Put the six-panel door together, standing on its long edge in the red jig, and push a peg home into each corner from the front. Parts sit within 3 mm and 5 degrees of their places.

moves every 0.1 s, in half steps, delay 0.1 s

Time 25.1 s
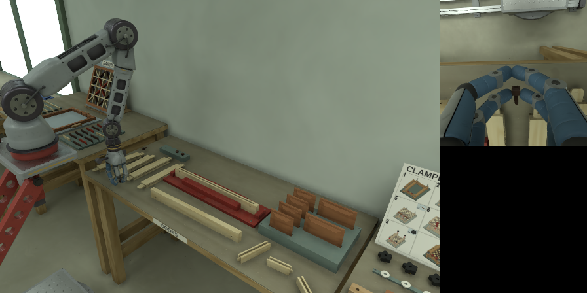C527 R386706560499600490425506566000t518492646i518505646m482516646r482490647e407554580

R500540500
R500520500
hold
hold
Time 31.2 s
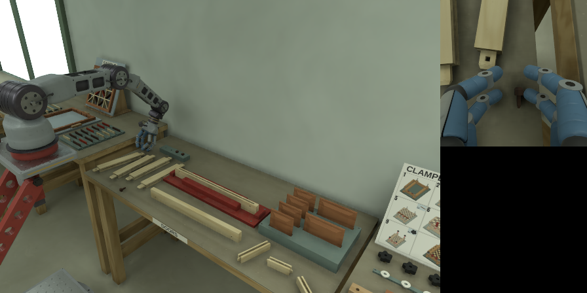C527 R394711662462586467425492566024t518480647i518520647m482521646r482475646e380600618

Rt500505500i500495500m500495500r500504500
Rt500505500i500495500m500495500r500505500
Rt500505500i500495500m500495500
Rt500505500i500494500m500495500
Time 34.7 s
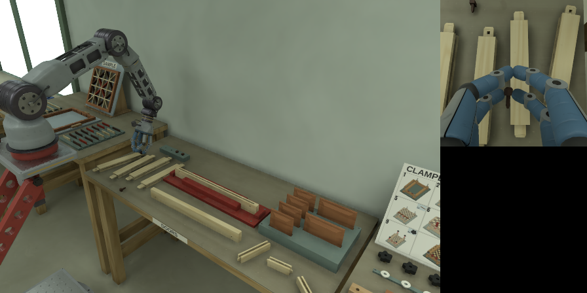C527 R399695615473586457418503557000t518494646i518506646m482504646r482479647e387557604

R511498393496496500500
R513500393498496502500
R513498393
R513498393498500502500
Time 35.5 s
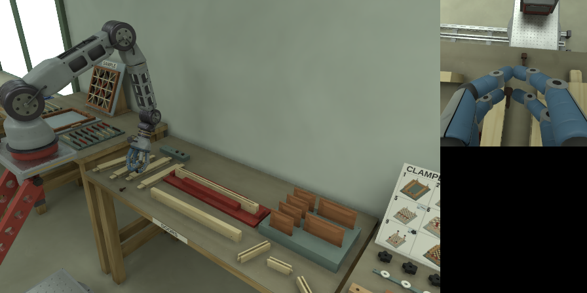C527 R404694569471585455417501555000t518493645i518506646m482504646r482479647e404549581

R513504397500508504500
R510524412500508502500
R508546436500506502500
R504564466
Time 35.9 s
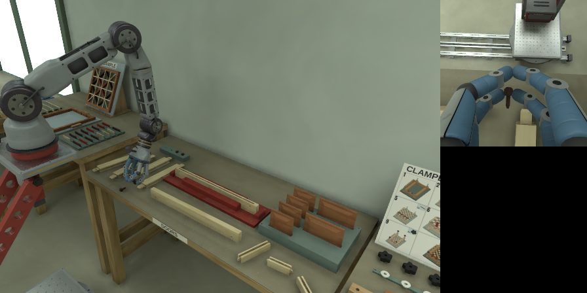C527 R406696550467584457420499560000t518493646i518506646m482504646r482479647e411550570

R501568488
R500556500
R500538500
R500520500
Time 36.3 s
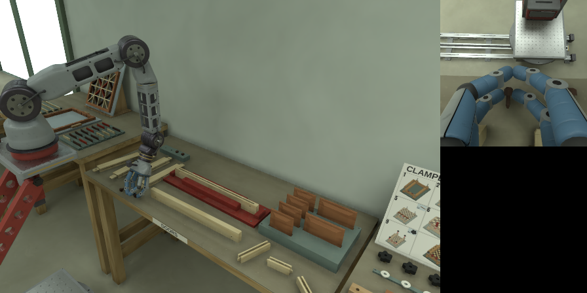C527 R406710546466584458420498561000t518493646i518506646m482504646r482479647e418564569

hold
hold
hold
Rt500502499i500497499
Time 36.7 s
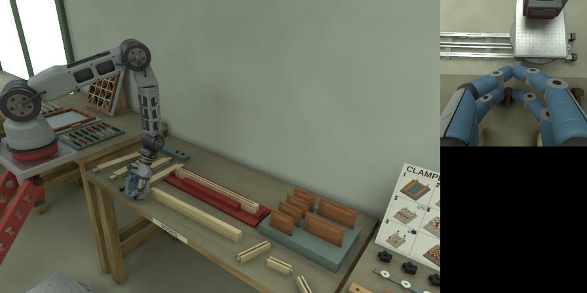C527 R406712546466584458420498560000t518493646i518506646m482504646r482479647e418565569

Rt500493501i500507501m500505501r500499500
Rt500476502i500525502m500523502r500489500
Rt500470501i500535501m500532501r500482500
Rt500473500i500529500m500529500r500483500
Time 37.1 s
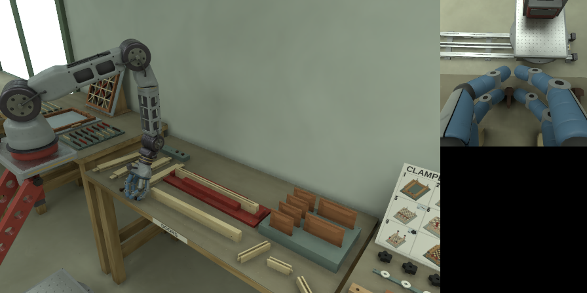C527 R406712546466584458420498560025t518478648i518519648m482516648r482474647e418565569

Rt500486499m500521498r500489500
Ri500506499m500509499
Ri500501499r500497499
Rt500501500r500498500
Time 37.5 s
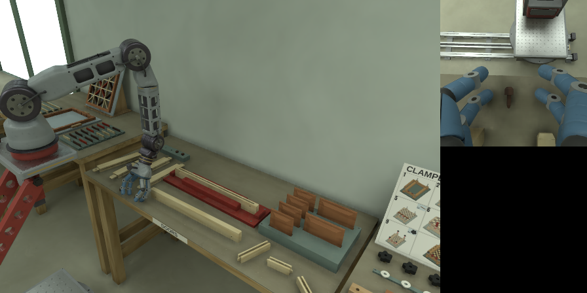C527 R406711546466584458420498560067t518458647i518541647m482540647r482460647e418565569

Rt500501500r500499500
R500494500m500499500
R500474500r500501500
R498454506t500501500i500499500
R488446533504502494500
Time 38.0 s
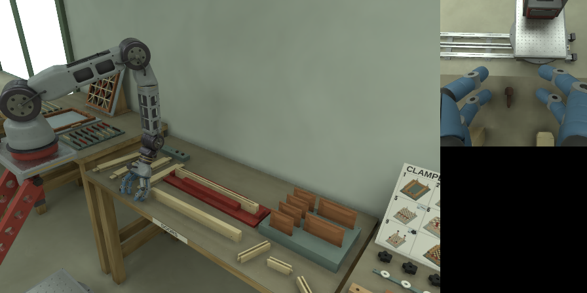C527 R406708546466584458420498560066t518459647i518541647m482540647r482459647e417560568

R476452562509502489500
R464468584511502487500
R460486593511502485500
R459496597511504485500
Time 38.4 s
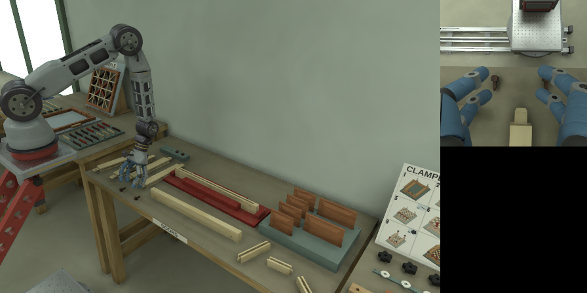C527 R402700557472588462421501561064t518460647i518540647m482540647r482460647e409551575

R459496599513504485500
R459496599515504485500
R459496599515504485500
R461496600515506485500
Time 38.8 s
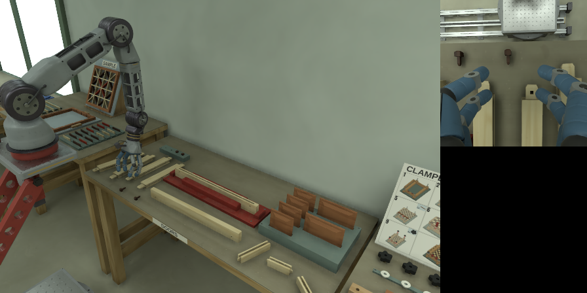C527 R393699579482594471423505563064t518460647i518540647m482540647r482460647e396546589

R459496599515506487500
R459496597517508487500
R461498598517508487500
R461496598519508489500
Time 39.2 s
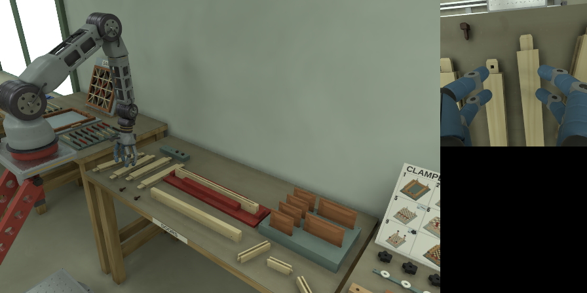C527 R384698603492598483427506568064t518460647i518540647m482540647r482460647e378543602

R461496600519510491500
R459498597519512491500
R462506592517510493500
R476524559512506497500
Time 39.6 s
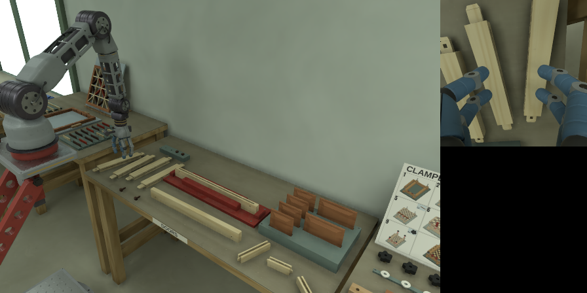C527 R376698624499600496432502574064t518460647i518540647m482540647r482460647e366543609

R490540527506504498500
R498530506
hold
hold
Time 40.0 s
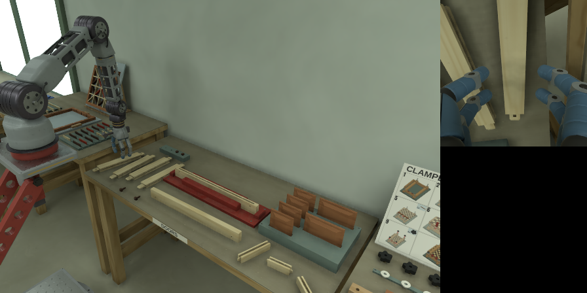C527 R374704630500600500434500575064t518460647i518540647m482540647r482460647e366548613

hold
R500516500t500502500i500498500m500498500r500502500
R502532500t500505500i500495500m500495500r500505500
R502542500t500505500i500495500m500495500r500505500
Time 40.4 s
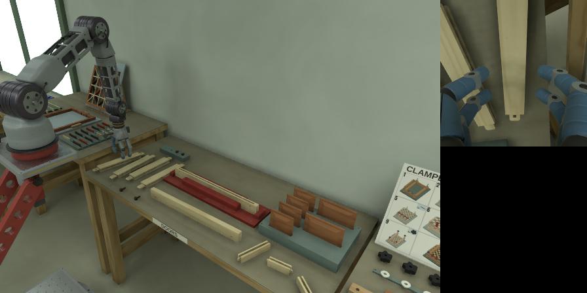C527 R374705630500600500434500575064t518460647i518540647m482540647r482460647e366549613

R500540500t500505500i500495500m500495500r500505500
R500532500t500505500i500495500m500495500r500505500
R500522500t500505500i500495500m500495500r500505500
R500510500t500505500i500495500m500495500r500505500
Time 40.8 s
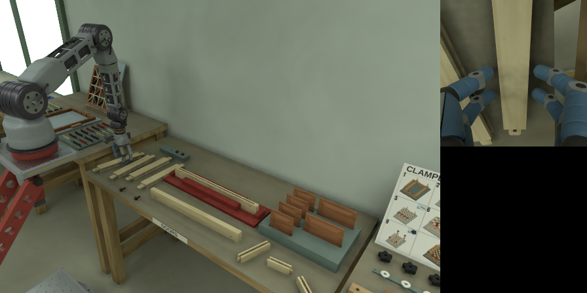C527 R374713630500600500434500575050t518467647i518533647m482533647r482466647e367558616

Rt500505500i500495500m500495500r500505500
Rt500506500i500495500m500495500r500505500
Rt500506500i500495500m500494500r500505500
Rt500506500i500495500m500494500r500505500
